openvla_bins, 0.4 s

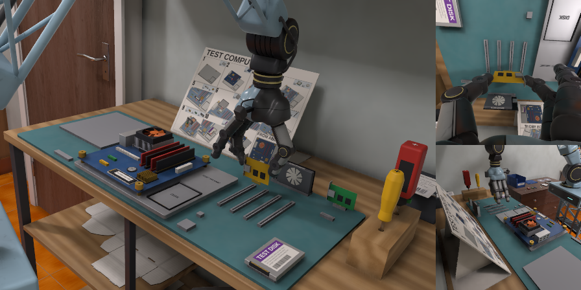R 90 38 951, -7 92 39, -75 -30 58, 60, tips 0 -43 175, 30 99 175, 0 40 178, -30 94 176. Base. Camera 514, 8 -92 -39

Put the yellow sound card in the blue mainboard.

48 105 141 128 128 128 77 128 128 128 128 128 128 128 128 128 128 128 128 128 128 128
